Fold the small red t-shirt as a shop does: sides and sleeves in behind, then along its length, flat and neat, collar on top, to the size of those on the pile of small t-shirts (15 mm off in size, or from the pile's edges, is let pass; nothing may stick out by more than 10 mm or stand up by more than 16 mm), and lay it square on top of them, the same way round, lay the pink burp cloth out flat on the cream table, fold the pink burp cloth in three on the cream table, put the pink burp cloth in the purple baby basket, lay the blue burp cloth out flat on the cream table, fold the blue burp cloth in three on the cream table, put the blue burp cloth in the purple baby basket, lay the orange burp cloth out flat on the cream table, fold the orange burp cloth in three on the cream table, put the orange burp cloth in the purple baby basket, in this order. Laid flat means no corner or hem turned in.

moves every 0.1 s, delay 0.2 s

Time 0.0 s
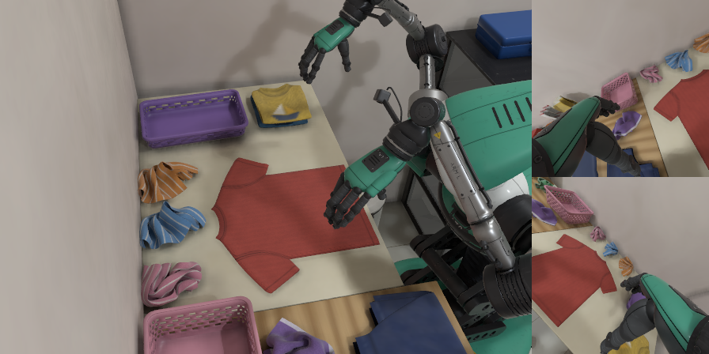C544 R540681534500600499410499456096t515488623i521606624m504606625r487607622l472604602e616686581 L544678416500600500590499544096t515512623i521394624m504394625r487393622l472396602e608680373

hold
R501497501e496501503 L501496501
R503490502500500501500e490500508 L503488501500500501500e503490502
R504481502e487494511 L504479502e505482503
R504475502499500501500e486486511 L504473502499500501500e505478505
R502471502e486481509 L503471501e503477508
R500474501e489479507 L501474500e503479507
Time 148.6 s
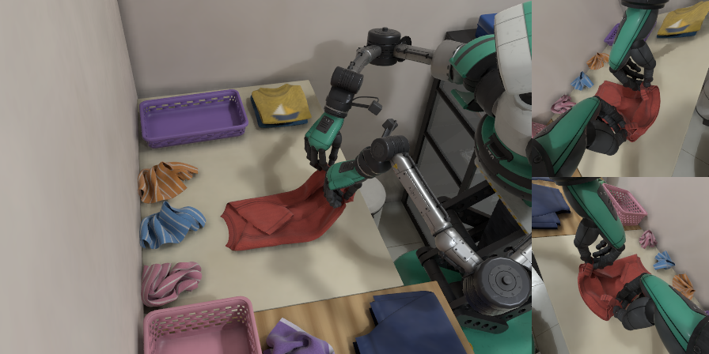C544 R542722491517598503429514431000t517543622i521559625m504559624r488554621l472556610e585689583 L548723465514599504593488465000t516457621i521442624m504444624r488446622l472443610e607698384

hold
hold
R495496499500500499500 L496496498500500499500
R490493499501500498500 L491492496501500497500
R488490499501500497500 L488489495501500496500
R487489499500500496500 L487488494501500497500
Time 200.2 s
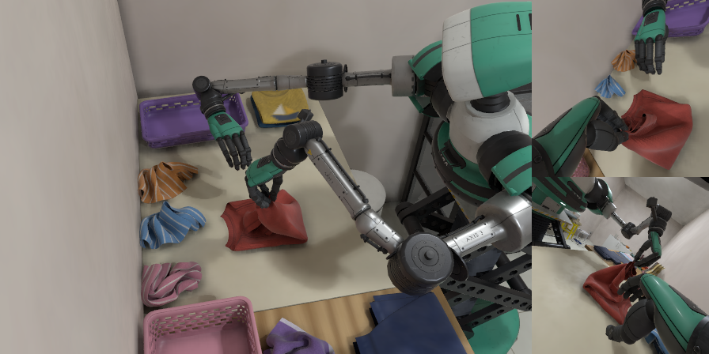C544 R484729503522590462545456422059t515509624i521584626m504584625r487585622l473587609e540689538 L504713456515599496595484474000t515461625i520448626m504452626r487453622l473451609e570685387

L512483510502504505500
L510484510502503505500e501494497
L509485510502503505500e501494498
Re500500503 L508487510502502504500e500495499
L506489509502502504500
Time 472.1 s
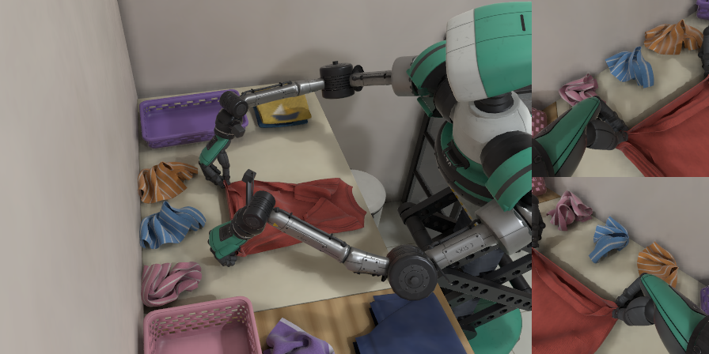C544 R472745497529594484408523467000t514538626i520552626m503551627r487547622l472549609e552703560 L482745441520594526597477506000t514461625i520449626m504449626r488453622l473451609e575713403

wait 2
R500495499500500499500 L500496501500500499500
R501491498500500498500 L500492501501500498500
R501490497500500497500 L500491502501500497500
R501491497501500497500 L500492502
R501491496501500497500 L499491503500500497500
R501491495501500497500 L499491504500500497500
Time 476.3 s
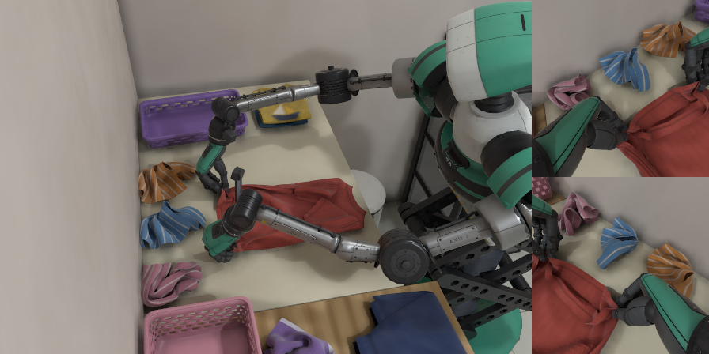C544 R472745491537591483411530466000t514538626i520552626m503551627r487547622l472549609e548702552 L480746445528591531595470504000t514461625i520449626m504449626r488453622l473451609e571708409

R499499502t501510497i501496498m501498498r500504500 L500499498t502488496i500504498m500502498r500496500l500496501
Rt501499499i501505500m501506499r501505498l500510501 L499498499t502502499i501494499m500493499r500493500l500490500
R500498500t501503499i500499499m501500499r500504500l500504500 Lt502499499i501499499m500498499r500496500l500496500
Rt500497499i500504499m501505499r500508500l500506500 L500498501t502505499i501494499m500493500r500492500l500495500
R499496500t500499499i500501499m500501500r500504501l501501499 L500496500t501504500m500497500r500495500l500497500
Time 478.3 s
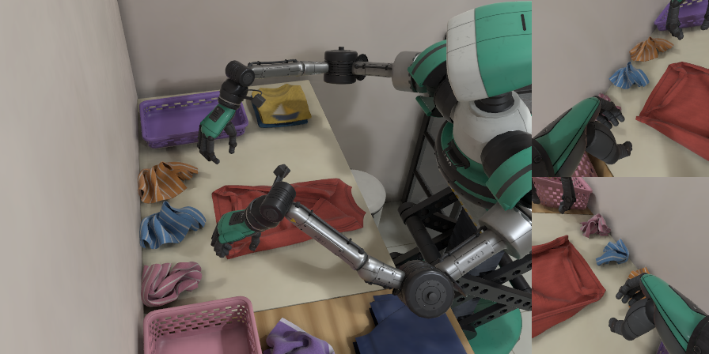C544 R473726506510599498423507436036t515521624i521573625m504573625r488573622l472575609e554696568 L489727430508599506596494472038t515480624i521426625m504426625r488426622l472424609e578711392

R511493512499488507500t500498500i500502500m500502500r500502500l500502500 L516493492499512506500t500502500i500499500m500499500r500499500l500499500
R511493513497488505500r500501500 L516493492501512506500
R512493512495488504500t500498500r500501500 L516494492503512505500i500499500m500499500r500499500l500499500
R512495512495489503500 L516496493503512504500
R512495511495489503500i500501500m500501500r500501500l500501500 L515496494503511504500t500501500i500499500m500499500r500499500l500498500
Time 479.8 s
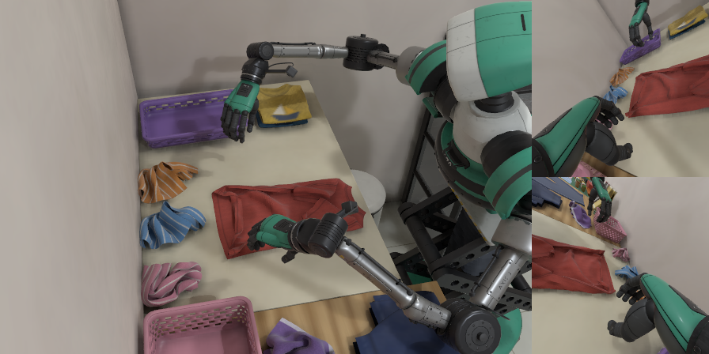C544 R487720520493598484461483410044t515517624i521576625m504577625r488577622l472579609e571696586 L507721422487598512572517432044t515483624i521424625m504423625r488423622l472421610e597719375

R501499496499502501500
R503500488498505502500
R504501482498508502500
R504501480498510502500e506496505
R504501480498511503500t500501500
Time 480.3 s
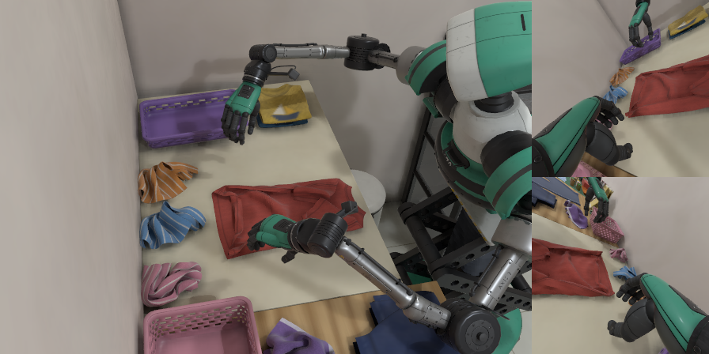C544 R487720517491598483457480412044t515517624i521576625m504577625r488577622l472579609e571696587 L507721422487599512572517432044t515483624i521424625m504423625r488423622l472421610e597719375

R504502479498511504500
R504504478497512504500i500499500m500499500r500499500
R503504477497513504500
R503504477497513504500l500499500
R503505476496513504500
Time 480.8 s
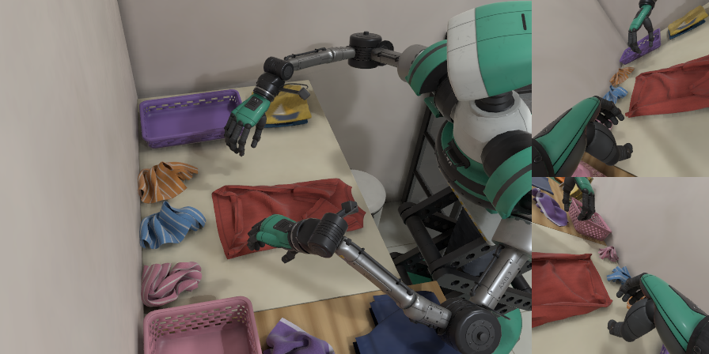C544 R489722506482596481441474424043t515518624i521576625m504576625r488577622l472579609e574695589 L507721422487599512572517432044t515483624i521424625m504423625r488423622l472421610e597719375

R503506477496514505500
R502507477496515505500
R502508478496515505500t500503500i500498500m500499500r500499500
R501509478496516505500t500507499i500496499m500498499
R500510480496516505500t500502500i500499500m500499500l501499500
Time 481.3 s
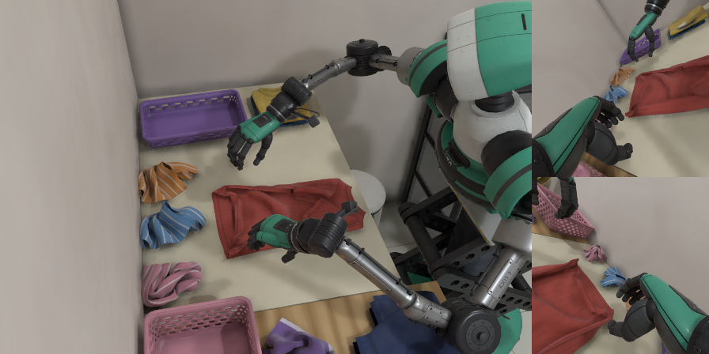C544 R490725493470593480426464443043t515518624i521576625m504576625r488576622l472578609e573700586 L507721422487599511572517432044t515483624i521424625m504423625r488423622l472421610e597719375

R500510482497515505500t500499500
R500511484497513504500r500499500
R500511484497511503500l500499500
R499516486499507503500t500502500i500499500r500498500l500498500
R499522488500503502500t500507499i500497499m500498499e498513488
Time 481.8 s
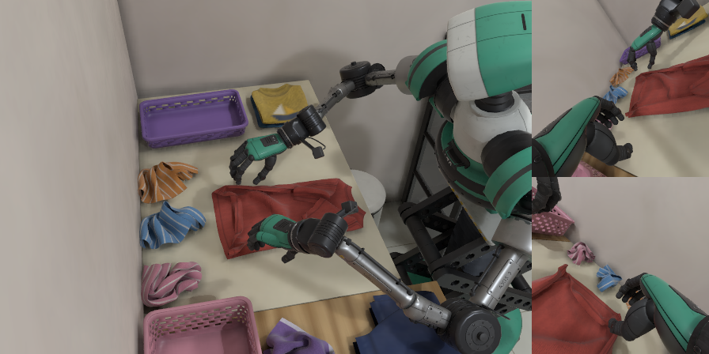C544 R490730483458589483418455466039t515520624i521574625m504574625r488575622l473577609e570713577 L507721422487599511572517432044t515483624i521424625m504423625r488423622l472421610e597719375

R498525490t500501500i500499500m500499500r500498500
R496525492500500500500t500505499i500497500m500498500r500499500l500499500
R493522493t500499500i500501500m500501500
R490517493t500504500i500499500m500499500
R490509494t500497501m500499500
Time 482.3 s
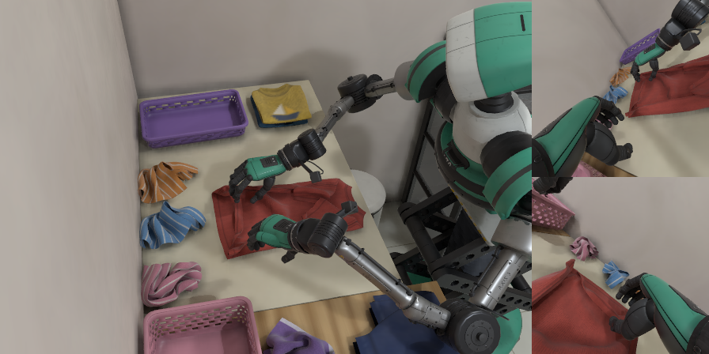C544 R489741477456588484417453470032t515525624i521571625m504573625r488573622l473575609e569721570 L507721422487599512572517432044t515483624i521424625m504423625r488423622l472421610e597719375

R492503496
R495500498m500499500r500499500l500499500
R496500499t500498500
R496501499
R496501498
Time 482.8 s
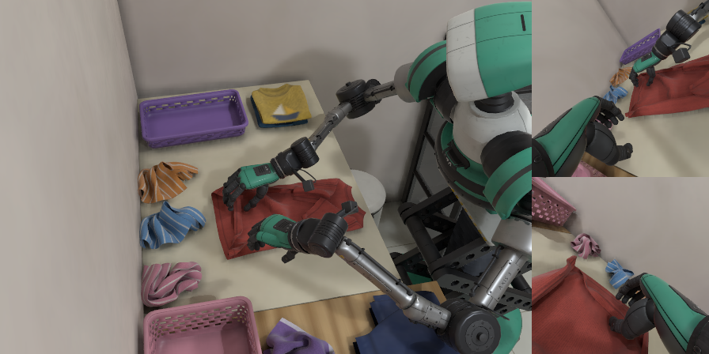C544 R485745475456588484417453470033t515523624i521571625m504572625r488572622l473574609e568723566 L507721422487599511572517432044t515483624i521424625m504423625r488423622l472421610e597719375

R496501499t500501500r500496500l500496500
R496501499t500506499i500497500m500499500r500495500l500495500
R496501499t500501500i499500500m499500500r500497500l500497500
R497500499t500504500i500498500m500498500r500497500l500497500
R497499499t500496501i500501500m500499500r500503500l500503500
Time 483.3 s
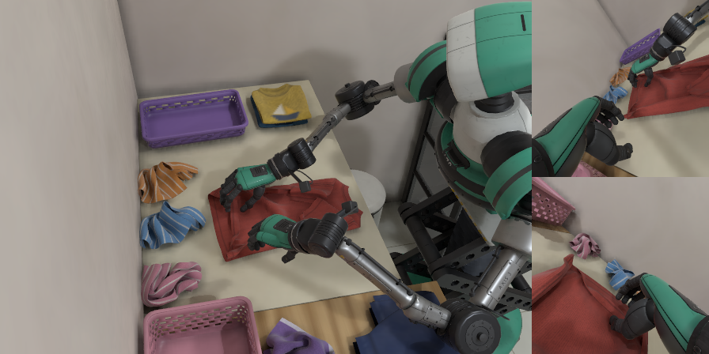C544 R483745474456588484417453470029t515526624i521570625m504571625r488568622l473570609e567723564 L507721422487599512572517432044t515483624i521424625m504423625r488423622l472421610e597719375

R497500500
R497501500t500502500i500496500m500496500r500495500l500495500
R497502500i500496500r500495500l500495500
R497502499t499504500i500496500m500496500r500495500l500495500
R497501499t499503500i500496500m500496500r500495500l500494500
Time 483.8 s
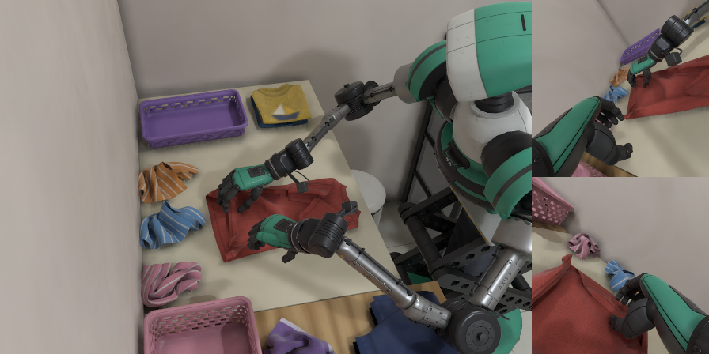C544 R481745474456588484417453470026t516527624i521568625m504568625r488566622l472568610e566723563 L507720422487598512572517432044t515483624i521424625m504423625r488423622l472421610e597719375

R497500499i500496500m500496500r500495500
Rt500502500i500496500m500496500r500495500l500494500
Rt500503500i500496500m500496500r500495500l500494500
Ri500496500m500496500r500495500l500494500
Rt500503500i500495500m500496500r500495500l500494500
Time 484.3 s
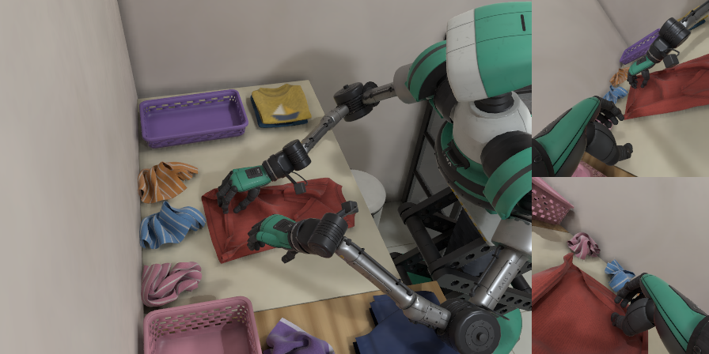C544 R480746473456588484417453470016t515531624i521562625m504562625r488559622l472560610e566723562 L507721422487599512572517432044t515483624i521424625m504423625r488423622l472421610e597719375

Rt500503500i500495500m500496500r500495500l501494500
Rt500503500i500495500m500496500r500495500l501494499
Rt500504500i500495500m500495500r500494500
Ri500495500m500495500
Rt500504500i500495499m500495500
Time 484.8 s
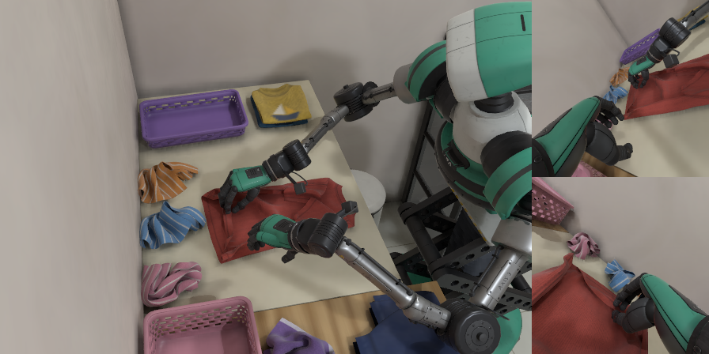C544 R480746473456588484417453470004t515536624i521555625m504556625r488551622l473550609e566723562 L507721422487599512572517432044t515483624i521424625m504423625r488423622l472421610e597719375

Rt500504500i500494499m500495500
Rt500504500m500495500
Rt500505500
Rt500503500i500501500m500504500r500506500l500503501 L501500501t500501500i500499500m500499500r500499500l500499500
R500499500500498500500t500498500i500502499m500508501r500506499l499508500 L505501506500502499500
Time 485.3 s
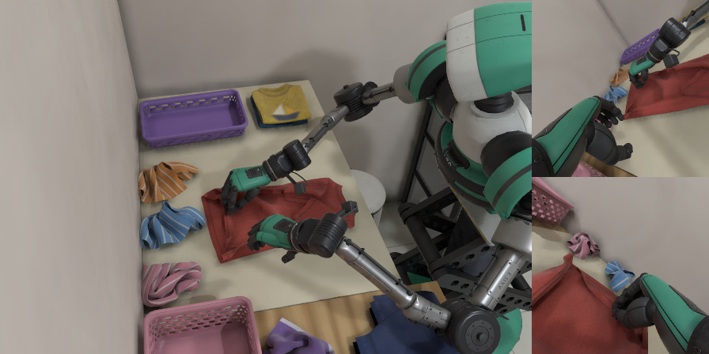C544 R480746473456588484417453470000t515539625i521550625m504548625r488547622l473549609e566723562 L507721422487599512572517432044t515483624i521424625m504423625r488423622l472421610e597719375

R500499500500494500500t500503499i500502500m500503500r500503500l500504500 L511502512499503499500t500502500i500498500m500498500r500498500l500498500
R499498500500492500500t500497499i500503499m500505500r500506500l500506500 L514503517499504499500
R499498499500491500500t500501499i500503500m500500499r500502500l500502500 L515504518499505499500t501502500i500498500m500498500r500498500
R499498499500490500500t500494500i499507500m500506500r500507500l500507500 L515504519499505498500t501502500r500498500l500499500
R499499499500489499500t500498500i500504500m500502500r500502500l500502500 L516505521498505498500i500498500l500498500
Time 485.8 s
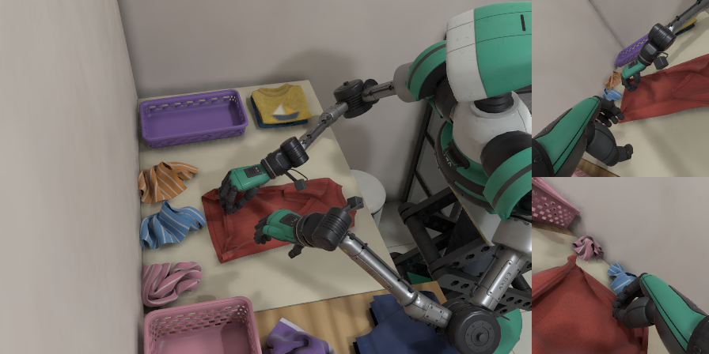C544 R480745473457588481420453463000t515539624i521552625m504554626r488555621l473556609e565722564 L511722427489599511569516429048t514484624i521422625m504421625r488421622l472419610e597720376

R499499500499488499500t500493500i500507500m500507500r500507500l500507500e495484511 L517506523498506499500t500502500i500498500m500498500r500498500
R499498499499487500500t500499500i500502500m500501500r500501500l500501500 L517506523498506499500
R499498499500487500500t500494500i500507500m500506500r500506500l500506500 L518507524498506498500t500503500i500498500m500497500r500497500l500498500
R499498499500488500500t500498500i500502500m500502500r500502500l500502500 L518508526498506498500t500502500m500499500r500499500
R499498499499489500500t500493500i500507500m500507500r500507500l500507500 L519509527498507498500t500503500i500497500m500497500r500497500l500497500
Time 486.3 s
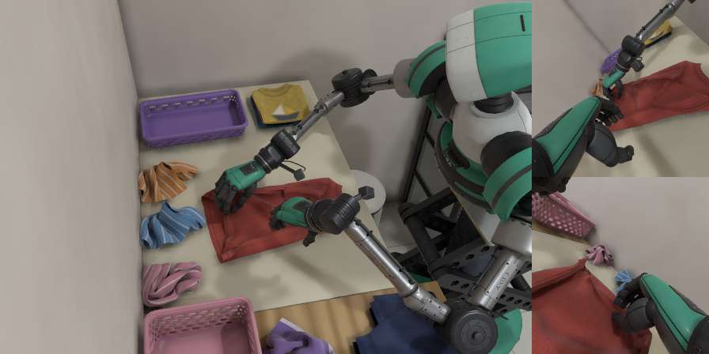C544 R479745472463588472430453446011t515534624i521560625m504560625r488560621l472562609e563715569 L520725439492599508561511422053t515487624i521419625m504419625r488419622l472417610e597723377

R499498499499490500500t501498500i500501500m500502500r500501500l500502500 L519509528498507498500t500501500i500499500m500499500r500499500l500499500
R500498498500490500500t501494500i500506500m500506500r500506500l500506500 L519509529499507498500t500503500i500497500m500497500r500497500l500497500
R500498499500492500500t500493500i500507500m500507500r500507500l500507500 L519510530499506499500t500501500i500499500m500499500r500499500l501500500
R499499500499495500500m500506500e495487501 L520509531499506499500t500504500i500497500m500497500r500497500l501498499
Rr500503500 L519510531499505499500t500501500i500499500m500499500r500499500l500500499
